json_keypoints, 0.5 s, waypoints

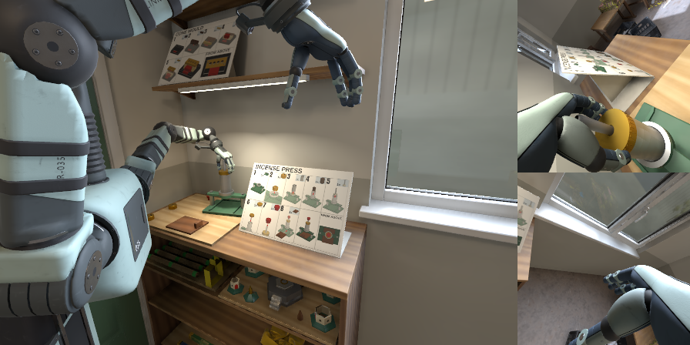R 474 -206 511, 0 0 -100, 100 0 0, 81, tips 13 -10 103, 18 89 104, 3 90 105, -11 90 102. L 385 579 214, 0 0 -100, -70 71 0, 49, tips 13 -8 104, 20 -71 105, 5 -69 105, -9 -36 48. Base. Camera 297 -560 507, 21 94 -26, 97 -23 -5
{"right": {"points": [474.4, -206.2, 631.1, 423.9, -206.3, 511.2, 524.5, -206.3, 511.0], "thumb": [12.5, -10.3, 103.3], "index": [17.8, 89.0, 104.3], "middle": [3.3, 89.6, 105.3], "ring": [-10.6, 89.9, 102.2]}, "left": {"points": [384.9, 579.1, 333.9, 360.2, 604.0, 214.0, 409.0, 554.6, 213.8], "thumb": [13.2, -8.2, 104.4], "index": [20.5, -71.1, 105.3], "middle": [4.9, -69.2, 105.1], "ring": [-8.6, -35.5, 47.7]}, "base": [0.0, 0.0, 0.000]}

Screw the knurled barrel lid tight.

{"right": {"points": [474.1, -207.6, 631.0, 423.5, -207.7, 511.1, 524.1, -207.7, 510.9]}, "left": {"points": [383.0, 576.4, 333.9, 365.0, 597.2, 214.0, 400.2, 555.5, 213.9], "thumb": [13.0, -25.3, 102.2], "index": [19.3, -62.0, 104.2], "middle": [5.0, -59.1, 103.1], "ring": [-8.6, -36.5, 46.7]}}
